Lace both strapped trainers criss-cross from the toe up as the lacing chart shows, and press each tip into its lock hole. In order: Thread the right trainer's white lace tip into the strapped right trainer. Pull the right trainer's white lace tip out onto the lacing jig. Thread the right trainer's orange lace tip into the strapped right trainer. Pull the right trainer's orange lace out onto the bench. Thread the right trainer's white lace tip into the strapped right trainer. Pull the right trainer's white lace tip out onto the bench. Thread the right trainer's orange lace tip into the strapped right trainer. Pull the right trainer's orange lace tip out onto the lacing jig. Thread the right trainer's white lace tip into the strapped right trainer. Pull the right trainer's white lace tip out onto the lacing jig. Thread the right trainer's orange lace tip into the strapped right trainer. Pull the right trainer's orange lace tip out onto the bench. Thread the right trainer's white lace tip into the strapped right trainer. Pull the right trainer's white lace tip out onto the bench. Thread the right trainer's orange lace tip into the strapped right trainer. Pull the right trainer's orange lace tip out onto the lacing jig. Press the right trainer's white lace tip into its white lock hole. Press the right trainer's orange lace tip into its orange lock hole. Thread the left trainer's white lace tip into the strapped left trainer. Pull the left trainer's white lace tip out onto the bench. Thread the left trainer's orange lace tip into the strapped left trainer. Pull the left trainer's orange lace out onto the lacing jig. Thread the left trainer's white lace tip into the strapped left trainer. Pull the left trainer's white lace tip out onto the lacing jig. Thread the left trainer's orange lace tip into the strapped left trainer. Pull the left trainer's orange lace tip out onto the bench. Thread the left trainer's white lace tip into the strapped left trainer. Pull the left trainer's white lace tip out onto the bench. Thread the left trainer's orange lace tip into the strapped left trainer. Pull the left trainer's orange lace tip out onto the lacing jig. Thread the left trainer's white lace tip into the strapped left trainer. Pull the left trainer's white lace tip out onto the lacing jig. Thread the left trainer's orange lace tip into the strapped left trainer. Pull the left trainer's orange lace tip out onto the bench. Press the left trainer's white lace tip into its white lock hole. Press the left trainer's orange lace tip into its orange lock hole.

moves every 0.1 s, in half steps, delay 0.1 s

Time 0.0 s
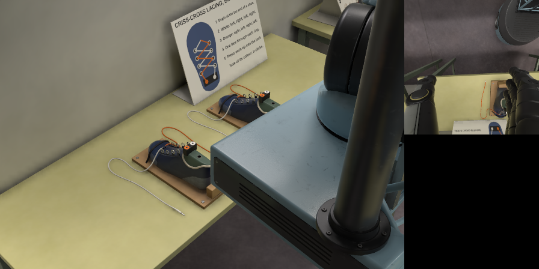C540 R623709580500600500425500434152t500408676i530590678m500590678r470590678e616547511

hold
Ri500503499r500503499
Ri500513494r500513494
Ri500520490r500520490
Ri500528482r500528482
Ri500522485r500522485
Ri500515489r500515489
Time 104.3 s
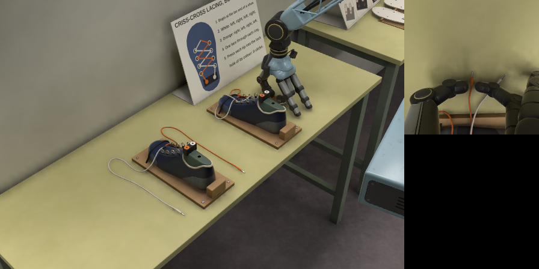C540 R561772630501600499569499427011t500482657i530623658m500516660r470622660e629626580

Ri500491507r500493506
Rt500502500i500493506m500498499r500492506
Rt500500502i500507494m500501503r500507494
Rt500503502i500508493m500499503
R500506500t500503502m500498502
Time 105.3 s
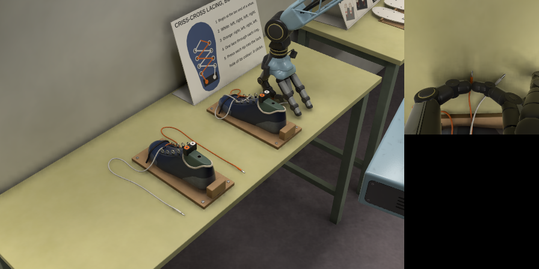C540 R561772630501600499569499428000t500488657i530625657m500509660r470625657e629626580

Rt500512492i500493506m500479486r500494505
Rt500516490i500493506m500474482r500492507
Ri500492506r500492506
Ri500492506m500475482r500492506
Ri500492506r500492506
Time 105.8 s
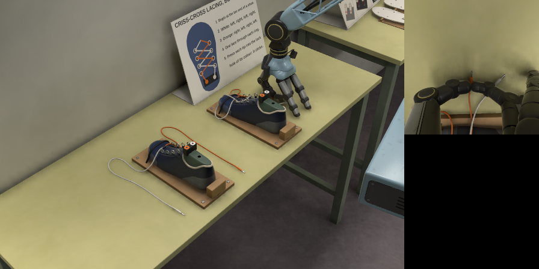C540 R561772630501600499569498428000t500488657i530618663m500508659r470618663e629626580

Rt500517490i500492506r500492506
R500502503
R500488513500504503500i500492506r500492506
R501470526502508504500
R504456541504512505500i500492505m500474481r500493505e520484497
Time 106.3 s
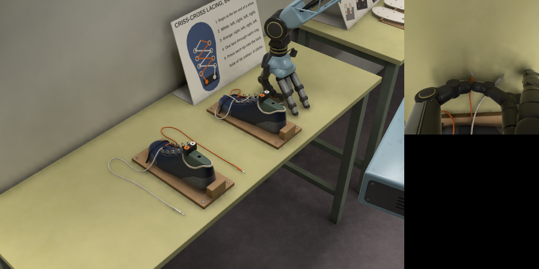C540 R561771631501600498567497426000t500489658i530611668m500508660r470611668e629626580

R503448552502516507500t500513491i500494504m500478485r500497502e518490499
R503446562501520506500t500510494i500493504m500483489r500496502e516498499
R503446570501522506500t500508495i500494503m500486491r500499501e507500500
R504446571501524506500i500498501r500501499
R504444571502524507500t500510494i500498501m500483489r500505497
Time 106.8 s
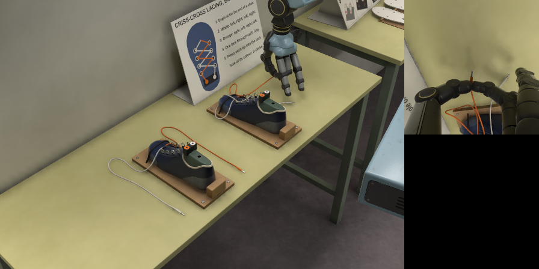C540 R562757646496600499554501416000t500488658i530601674m500508660r470602674e633624579

R502446567504524505500t500512493i500498501m500481488
R500450560504528505500t500514491i500498501m500478485
R488460539502540507500t500515490m500476483r500503498
R478472513504552508500t500517489i500499500m500473480
R463488482505562506500e456432489
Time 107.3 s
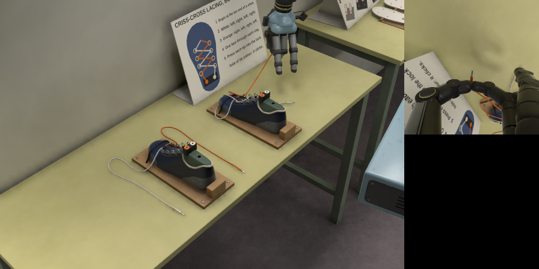C540 R561745661491600503527505404000t500489658i530600675m500508660r470607671e631622579

R456498462508570506500t500517488i500498500e419404482
R453502452508570506500i500497501e409404474
R459504452508568506500i500496501m500472479e415424474
R460506453508564503500e410438470
R460506453507562500500
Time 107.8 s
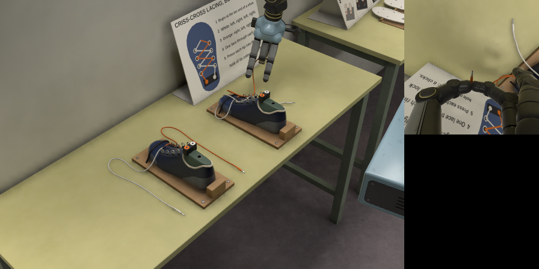C540 R550745651490598516467512406000t500489658i530595676m500508661r470606672e614602574

R460504453507560500500
R464502455507558500500
R467502458507556500500
R468500459507556498500
R472500457505558496500
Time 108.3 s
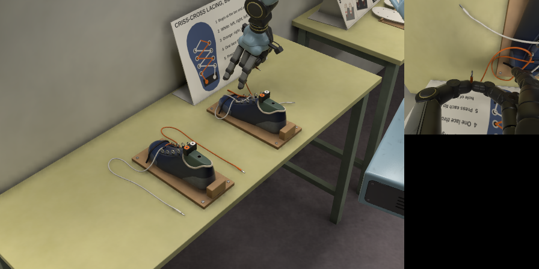C540 R541746640499597525424516437000t500489658i530594676m500508661r470606672e587590564

R474498458506560495500
R476500455506564495500
R476498449508568493500
R478496443508570493500
R480498433506574492500
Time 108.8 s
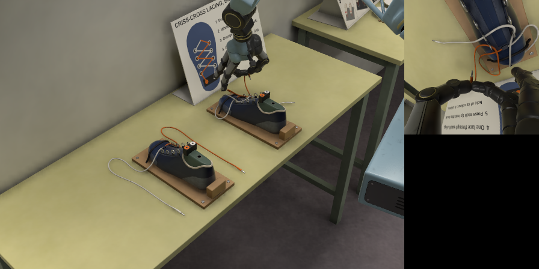C540 R535746628517595526403520490000t500489658i530594676m500508661r470606672e559589549

R485502426504574491500
R490506430503560492500
R495510444500542493500
R500508467498522496500
R501504488
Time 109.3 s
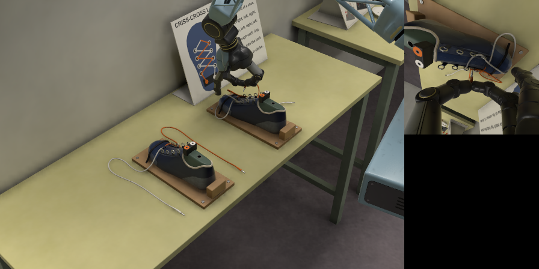C540 R532747611533593516412525540000t500489658i530594676m500508661r470606672e542592536

Rm500473480
Rt500514491i500498501m500477484r500501499
Rt500511494i500495503m500482489r500499500
Rt500508495i500496502m500486491r500501500
Ri500499501r500504498
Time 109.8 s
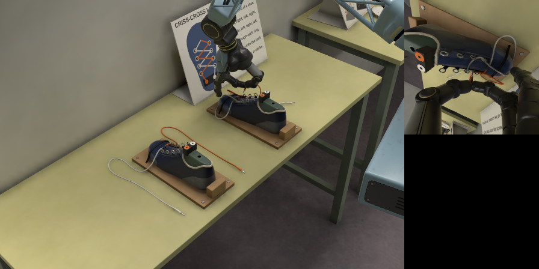C540 R532747611534593515412525541000t500489658i530592677m500508661r470602674e542592536

Ri500502499m500485491
hold
hold
R500506493
R498516483i500502499
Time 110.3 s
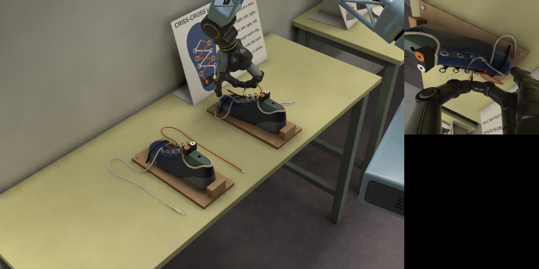C540 R532747611534593515412525541000t500489658i530593677m500508661r470606671e542592536

R497522480
R498520486
R499514494
hold
Rt500509494
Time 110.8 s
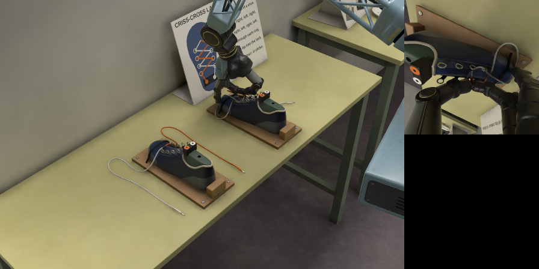C540 R532751608534593515412525541000t500489658i530594676m500508661r470606671e540594535

hold
Rt500510493m500483489
Rt500511493m500482488
Rt500509495i500499500m500485491r500499500
R498502496t500510493m500483489
R496502492t500512492i500501500m500480487
R495504486t500514491i500501500m500478485r500496502
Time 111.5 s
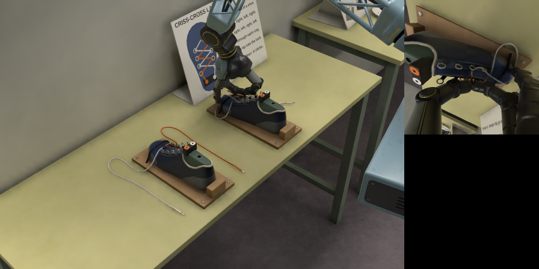C540 R532751607534593515412525541000t500489658i530593676m500508661r470605672e540594535

R495504486t500513491r500494503
R494504485t500510494i500497501m500484490r500493504
R494504485t500509495i500498501m500485491r500494503
R494504485499500502500
R495504486495500504500i500501500
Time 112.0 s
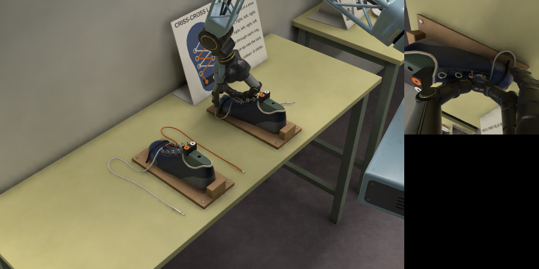C540 R530753603534593515412525541000t500489659i530593677m500508661r470598675e538594533

R499504492487500510500
R500504497477502518500
R502502501477502518500t500510494m500484490r500499500
Rt500511492m500481487
Rt500513491m500479485r500499500
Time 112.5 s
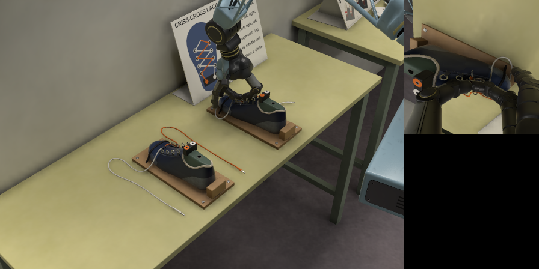C540 R530753602524597502410521538000t500489659i530594677m500508661r470596676e548592542

Rt500515490m500476483r500499500
Rt500516489m500474481
Rt500518487m500472478
Ri500501500m500472479
Rt500513490i500507496m500478484r500507497
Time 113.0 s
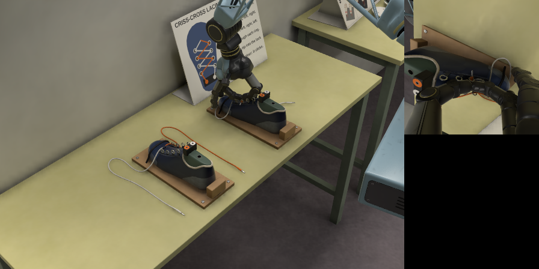C540 R529753602524597502410521538000t500489659i530594677m500508661r470594676e550592544

Rt500502496i500517491m500494493r500520489
Rt500493499i500523486m500506498
Rt500492500i500516490m500509499r500520487
Rt500491501i500514489m500510501r500515488
Rt500492501i500510492m500506501
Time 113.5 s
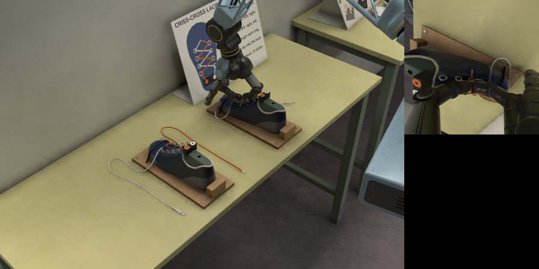C540 R529753602524597502410521538005t500485657i530616664m500514659r470617663e550592544

Rt500493501m500502501
Rr500505496
Rr500505496
Rt500496502
R503498500r500503497
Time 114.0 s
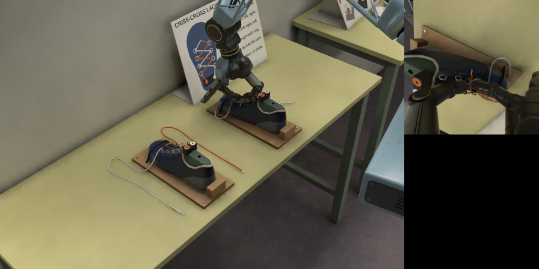C540 R529753602524597502410521538013t500480657i530625657m500516660r470623659e550592544

R501492498
R498484496502502501500t500498502
R494478495506506499500t500501501
R488472489515520496500t500503500
R484472481525534494500t500504499
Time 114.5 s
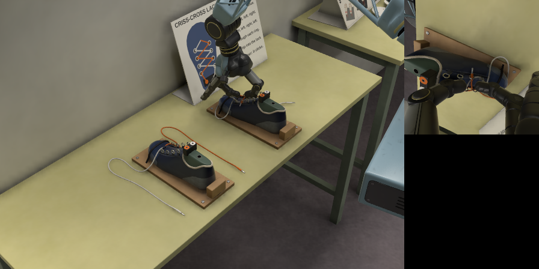C540 R529750601524597504412521542016t500478659i530625657m500517660r470625657e549590542

R485480484521526496500
R493492492510510497500
hold
R503500502
R498502496500502497500
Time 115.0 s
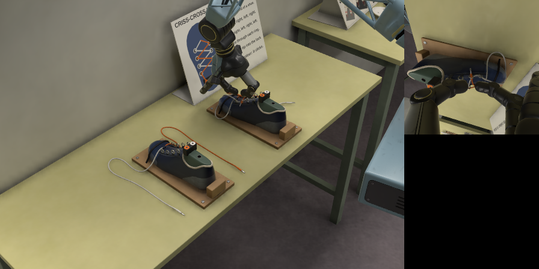C540 R527746599528596510419517557013t500481658i530625657m500517660r470625657e541587532

R496516489502508484500
R493534482506514469500
R490540480506512469500
R497532488505508476500
R511524498502504487500
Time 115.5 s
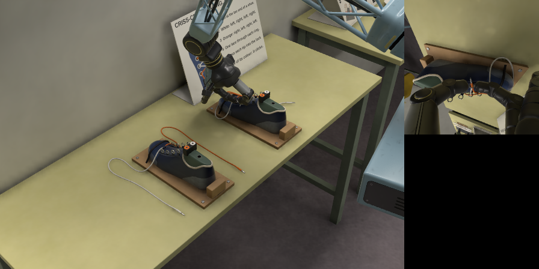C540 R525752596545589510428529564012t500481658i530625657m500517660r470625657e531598526

R512522501501502496500
hold
R501504498
hold
R498500499
